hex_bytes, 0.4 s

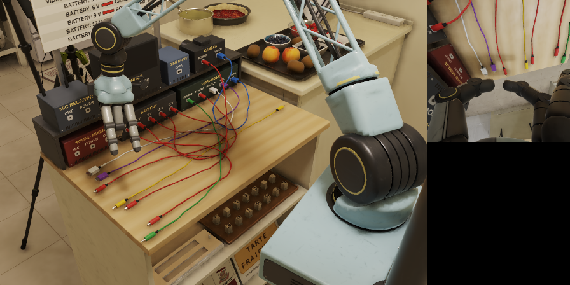R -290 674 984, -11 98 -13, 46 -7 -89, 15, tips 0 -20 158, 30 124 158, 0 18 160, -30 125 157. Camera 832, 0 59 81, 100 0 0

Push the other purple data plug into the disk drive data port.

770799A6A742832544E70800800800800800800800800800800800800
